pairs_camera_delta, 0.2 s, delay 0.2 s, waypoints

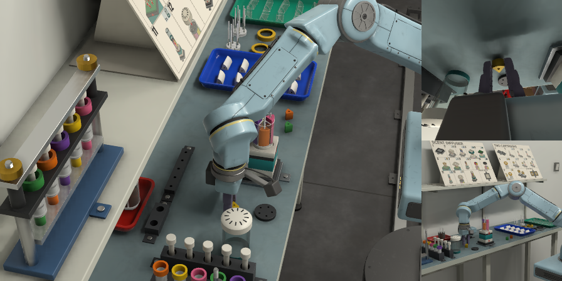R 35 128 1385, 0 78 63, 27 -60 75, 20. Camera 1001, 0 -78 -63

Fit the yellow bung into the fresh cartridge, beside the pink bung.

position x=+0 y=-10 z=-8 rotation rx=+0.0 ry=-0.3 rz=-0.2 grip=-4
